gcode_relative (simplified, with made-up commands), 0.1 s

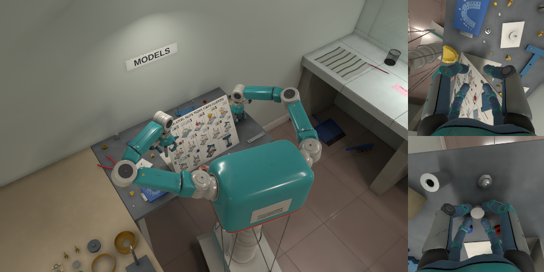R 562 -145 18, -1 0 -100, -82 58 1, 28, tips 0 -19 123, 23 0 123, 0 23 123, -19 0 123. L 328 345 199, 0 0 -100, 21 98 0, 40, tips 0 27 123, 27 0 123, 0 -27 123, -27 0 123. Base. Camera -648 523 1474, 60 -23 -77, -34 -94 2

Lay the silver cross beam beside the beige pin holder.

T1 G91 G1 X-1.9 Y-0.4 Z17.1 A0.0 B0.0 C-0.5 S59.1
T1 M100 (thumb) 0.0 -7.3 0.0
T1 M100 (index) 6.2 0.0 0.0
T1 M100 (middle) 0.0 6.2 0.0
T1 M100 (ring) -7.1 0.0 0.0
T2 G91 G1 X0.0 Y0.0 Z0.0 A0.0 B0.0 C0.0 S40.5
